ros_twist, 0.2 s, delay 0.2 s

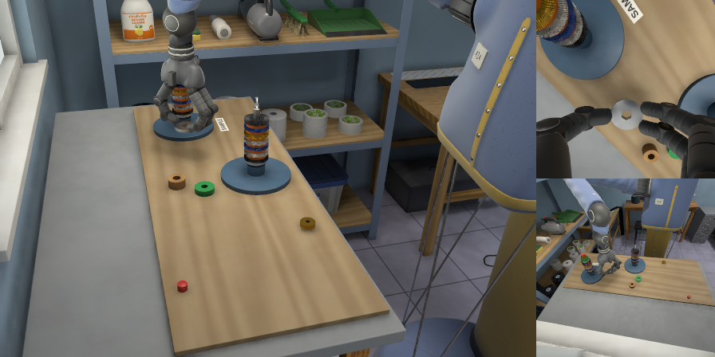R 782 -263 92, 1 1 -100, -83 56 -1, 39, tips 0 -31 159, 15 30 160, -15 31 160. Base. Camera 732 974 668, -11 -85 -51, -99 12 2

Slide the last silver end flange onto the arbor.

twist: {linear: {x: -0.086, y: 0.067, z: 0.205}, angular: {x: 0.03, y: -0.02, z: -0.63}}
gripper: {position: 0.024}
thumb: {thumb_x: 0.000, thumb_y: 0.000, thumb_z: 0.000}
index: {index_x: 0.000, index_y: 0.000, index_z: 0.000}
middle: {middle_x: 0.000, middle_y: 0.000, middle_z: 0.000}
cmd_vel: {linear: {x: 0.000, y: 0.000}, angular: {z: 0.00}}
